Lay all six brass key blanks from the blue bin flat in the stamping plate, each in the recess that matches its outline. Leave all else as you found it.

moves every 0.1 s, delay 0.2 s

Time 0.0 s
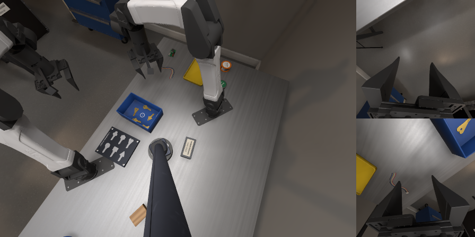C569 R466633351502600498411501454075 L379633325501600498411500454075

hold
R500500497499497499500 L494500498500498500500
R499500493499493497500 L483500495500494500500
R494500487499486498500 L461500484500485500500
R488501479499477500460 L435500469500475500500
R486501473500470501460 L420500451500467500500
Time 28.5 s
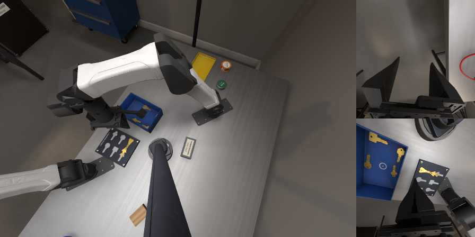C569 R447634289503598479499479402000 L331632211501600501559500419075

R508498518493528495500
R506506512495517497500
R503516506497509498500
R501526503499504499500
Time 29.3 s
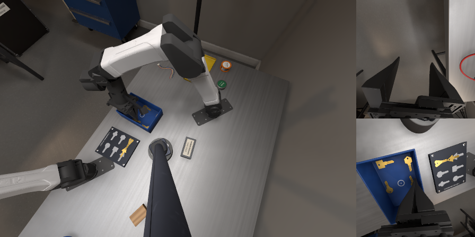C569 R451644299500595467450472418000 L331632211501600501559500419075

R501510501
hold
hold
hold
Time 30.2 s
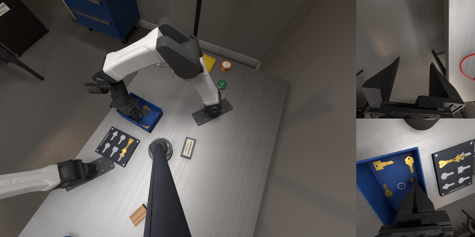C569 R452646298502594467449473418000 L331632211501600501559500419075

R512482491504500507500
R515504490504500507500
R516524491504500506500
R514535493504500504500
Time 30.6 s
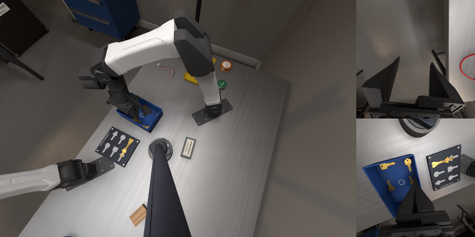C569 R454636296495595471451472417000 L331632211501600501559500419075

R511537494503500504500
R507531496
R505525498501501502500
R502516499
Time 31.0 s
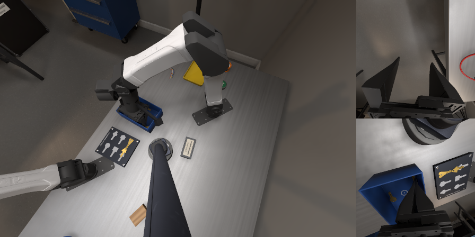C569 R460648293489596475453473416000 L331632211501600501559500419075

R502510501501500500500
R502507511504500498500
R503508520508501496500
R501508527510502495500
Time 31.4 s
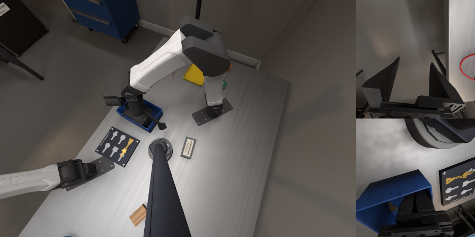C569 R461655293487596476453473416000 L331632211501600501559500419075

R499508531510503494500
R498508530510503495500
R498508528510502495500
R499508522508501496500
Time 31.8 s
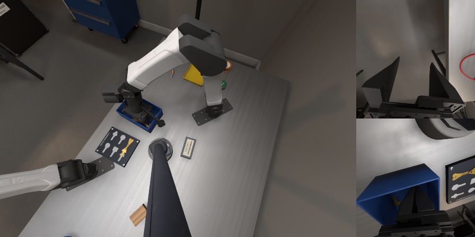C569 R460655299490598482450480416000 L331632211501600501559500419075

R500506516506501497500
R501501506503500499500
R501496498500499500515
R498495499503498501500
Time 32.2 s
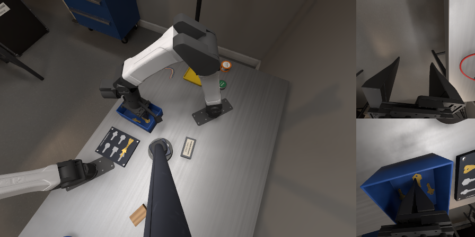C569 R459655305493599488448486416000 L331632211501600501559500419075

R493494503507497503500
R487494505511495506500
R484495505512495507500
R487496503509496505500
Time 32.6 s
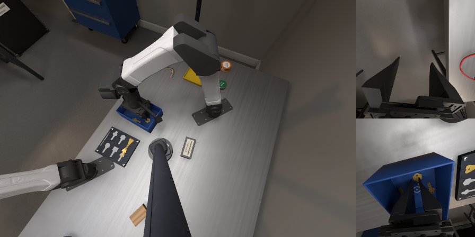C569 R459654304493599491450489414015 L331632211501600501559500419075

R491497501505497503500
hold
R498500500501499501500
hold
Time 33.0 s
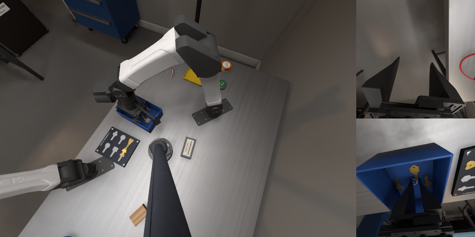C569 R455653306487599503455496411015 L331632211501600501559500419075

R499501500
R500502500
R502504499499501497500
R504506499497502495500
R504508497497502494500
R501508498498501496500
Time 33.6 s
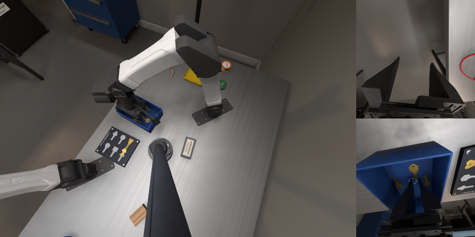C569 R454653306487599503454496411015 L331632211501600501559500419075

R498507499499501498500
R498505501499501500485
R498505501
hold
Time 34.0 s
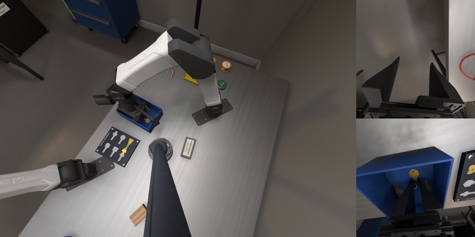C569 R455655305493600500453497412015 L331632211501600501559500419075

hold
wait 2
R500493500
R501481500
R501466499499499500500
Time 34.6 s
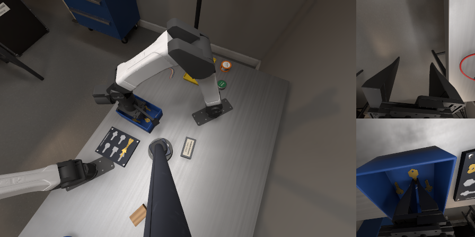C569 R455655305493600500453496412007 L331632211501600501559500419075

R498457495499495501500
R492455489500485503500
R487461481500473505500
R481474474499460506500
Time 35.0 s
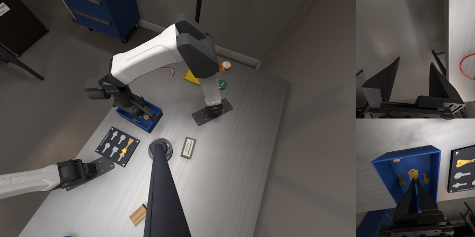C569 R456643304494600499457496410007 L331632211501600501559500419075

R477488470498451506500
R475498468497447505500
R474502467496446506500
R472512466495447506500
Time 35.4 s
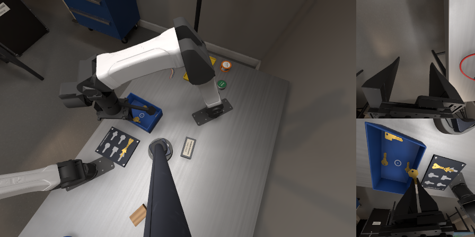C569 R447634294487599492513493401007 L331632211501600501559500419075

R472523467494450506500
R477532471495457504500
R483534477496466503500
R489530484497477502500
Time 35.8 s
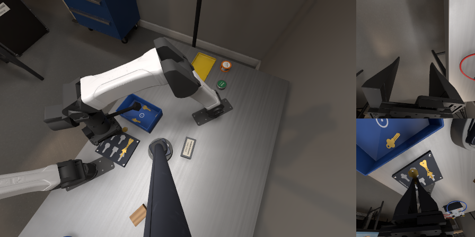C569 R437640281490597476574491433007 L331632211501600501559500419075

R493524490498486501500
R497515495499493500500
R500510498
hold
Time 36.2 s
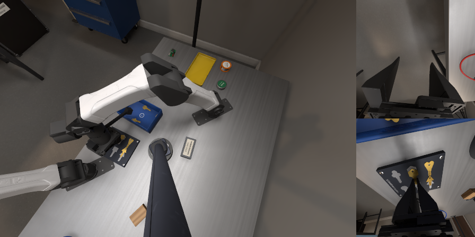C569 R433650276495596471590492457007 L331632211501600501559500419075

hold
R501504498
hold
R500503499500500499500
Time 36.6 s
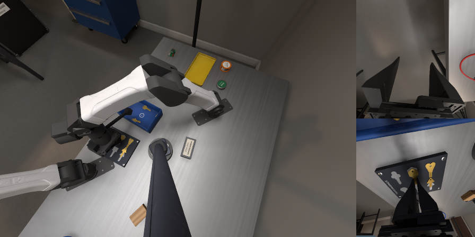C569 R433651276496596471590492458007 L331632211501600501559500419075

R500503502500503498500
R501502504501506498500
R499504503501506499500
R498507503
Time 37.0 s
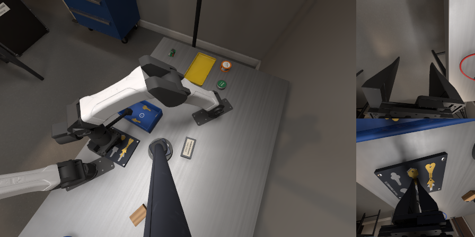C569 R433652277496596472589491456007 L331632211501600501559500419075

R495509505501501501500
R492509508502500502500
R488509512503500503500
R486508516504500504500
R494508518505501500500
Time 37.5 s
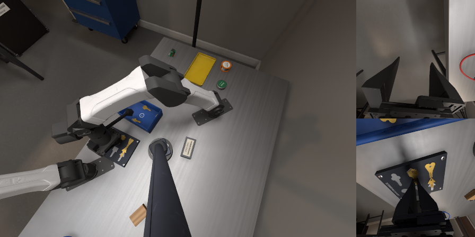C569 R432652277495596473588491453007 L331632211501600501559500419075

R502509519507502497500
R505510517509501497500
R505512514511500498500
R505513512514500499500
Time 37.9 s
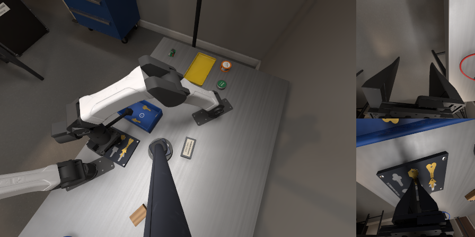C569 R432652278496596473588491453007 L331632211501600501559500419075

R505513511515501499510
R505512511513501498503
R505510508
R506506501502500499500
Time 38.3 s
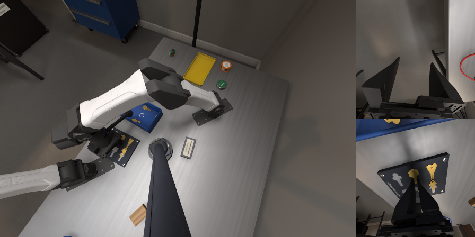C569 R432653278493598483588498453016 L331632211501600501559500419075

R504503495499500500500
R502503497499500500500
R499504500
R496504501
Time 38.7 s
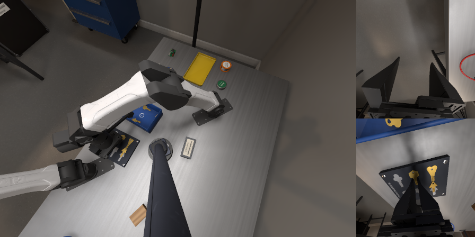C569 R433653277492599485588500453009 L331632211501600501559500419075

R494502500500499499506
R497501499
R501499499
R502500500
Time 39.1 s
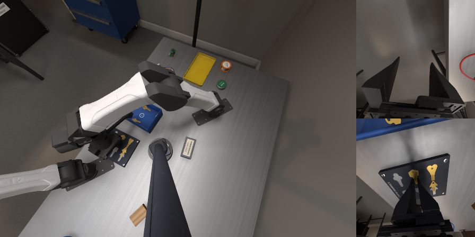C569 R432653278493599485588499453011 L331632211501600501559500419075

R502500501
hold
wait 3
R502491501
R502481503500502499500
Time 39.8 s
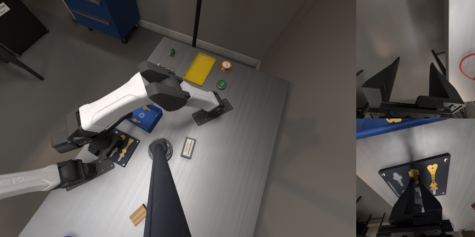C569 R432653277493599485588499453015 L331632211501600501559500419075

R502469505498509498500
R501461511496519498485
R505460519494532497500
R510464524492543496500
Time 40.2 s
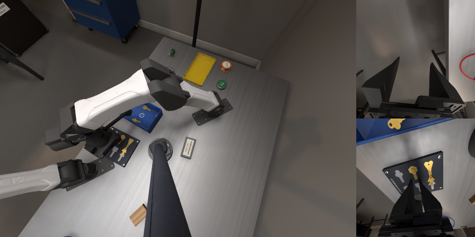C569 R433645279494599484584497447015 L331632211501600501559500419075

R510475526490548497500
R510486526489550499500
R511495526489550501500
R512498526489549502500
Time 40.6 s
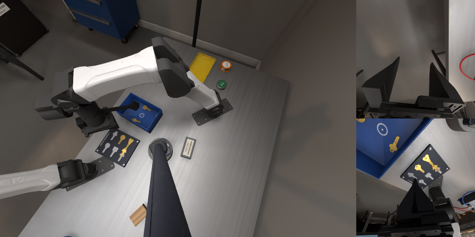C569 R436634289487597479541486410000 L331632211501600501559500419075

R511498525491547504500
R510498523493544505500
R509499519495536504500
R507500515496527503500
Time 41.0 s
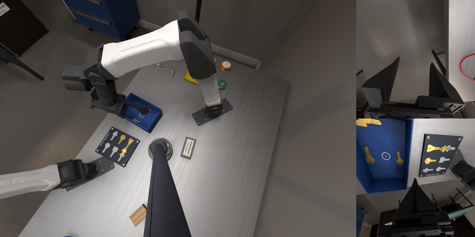C569 R440634299470593480478473406000 L331632211501600501559500419075

R504501510498516503500
R502503506499509502500
R501512503
R501522502500502500500
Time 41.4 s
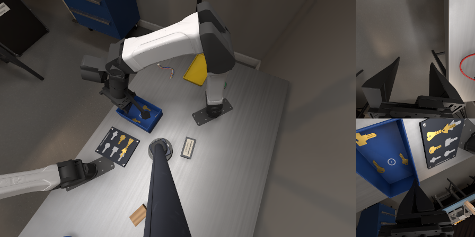C569 R442634304461591487451468419000 L331632211501600501559500419075

R501529502
R500532503
R500530503
R500525502
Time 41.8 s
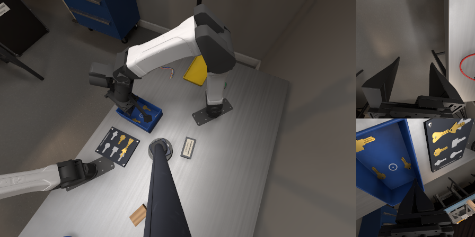C569 R442642304460591488450467420000 L331632211501600501559500419075

R500517501
R500510502
R500506503
hold
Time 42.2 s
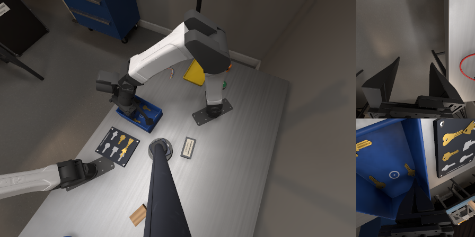C569 R442650304460591488450467420000 L331632211501600501559500419075

hold
hold
R501506500500500499500
R500510498500499499500
R500512498500499499500
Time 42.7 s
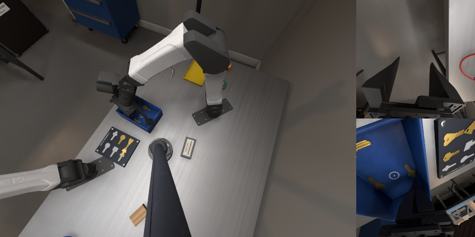C569 R442651304460591488450467420000 L331632211501600501559500419075

R500511497500498500500
R501508497
R503507499500500499500
R513510507504504493500
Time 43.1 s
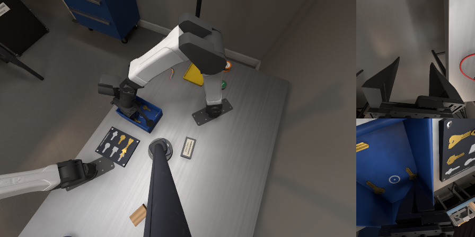C569 R442654303461591487451467419000 L331632211501600501559500419075

R524513515507508487500
R529512518510512485500
R530510519511514486500
R529511521511516485500
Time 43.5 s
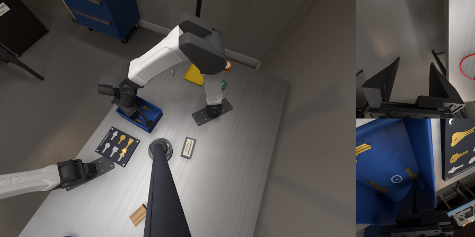C569 R443654305463593493444472422000 L331632211501600501559500419075

R527511520510516485500
R524511517508512487500
R518509512505507490500
R507502503502502496500
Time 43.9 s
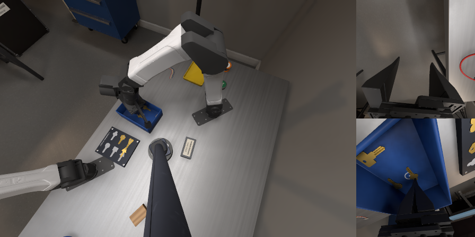C569 R448655311473596509427486434000 L331632211501600501559500419075

R499494497500500500500
R499490498500500501500
R502486499500500499500
R503485499
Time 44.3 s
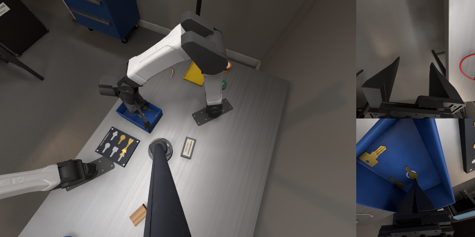C569 R448654311474596510425486436000 L331632211501600501559500419075

R500484499
R499488499
hold
R499496499
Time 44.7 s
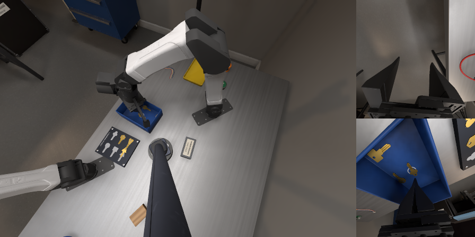C569 R449649311476596510424488436000 L331632211501600501559500419075

hold
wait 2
R500497500503495499500
R500498501506488498500
R498498501510479498500
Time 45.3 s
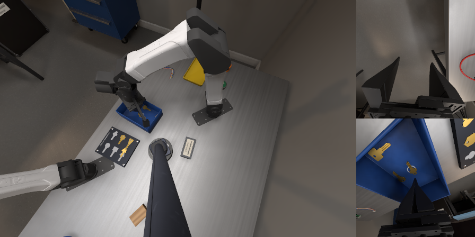C569 R449649311476597510425488435000 L331632211501600501559500419075

R497500501512473499500
R497501501512473499500
R499503501511477500500
R500503501508485500500
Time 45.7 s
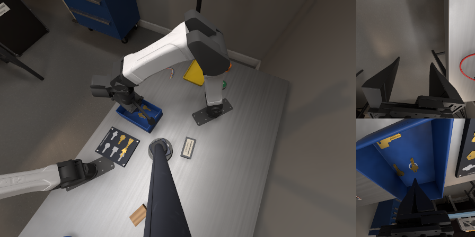C569 R449648311473595516447499415000 L331632211501600501559500419075

R500503500504491500500
hold
hold
hold
